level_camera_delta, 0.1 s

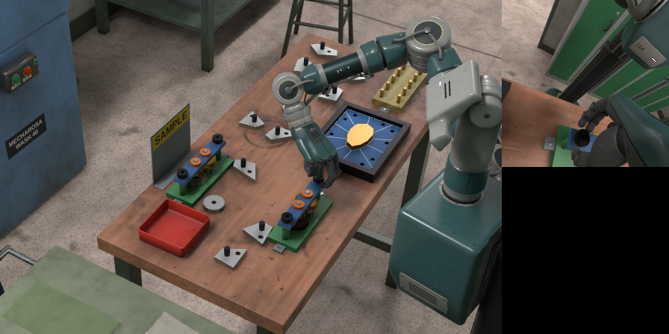R 197 1262 1454, 0 100 -1, 67 -1 -75, 32, tips 15 23 124, 24 71 125, 7 70 125, -10 41 66, -21 39 59. Base. Camera 1347, 2 65 76, 100 -3 0

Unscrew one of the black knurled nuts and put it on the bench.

R501499501500559499501t500500500i500500500m500500500r500500500l501499499
